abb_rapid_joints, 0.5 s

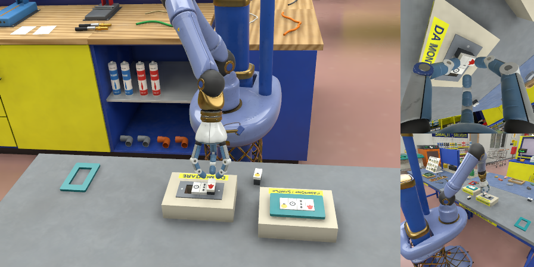R joints 37 30 59 115 -51 36 45, 544 85 108, 36 5 -93, 92 12 36, 30, tips 0 -22 145, 21 11 145, -21 11 146. Torso joints 532. Base. Camera 1475 352 847, -81 -25 -53, -27 96 -6
MoveAbsJ [36.9,30.4,58.5,115.0,-51.1,35.9,44.7], vmax, fine, tool0;
g_MoveTo 30.3;
Set_thumb [0.0,-22.4,145.1];
Set_index [20.7,11.2,145.4];
Set_middle [-20.5,11.4,145.8];
Set_torso [531.8];
Set_base [0.0,0.0,0.0];

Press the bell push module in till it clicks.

MoveAbsJ [27.2,46.0,57.8,88.7,-42.4,65.1,31.8], vmax, fine, tool0;
g_MoveTo 35.3;
Set_thumb [0.0,-25.4,146.1];
Set_index [21.7,12.6,146.1];
Set_middle [-22.5,12.4,146.8];
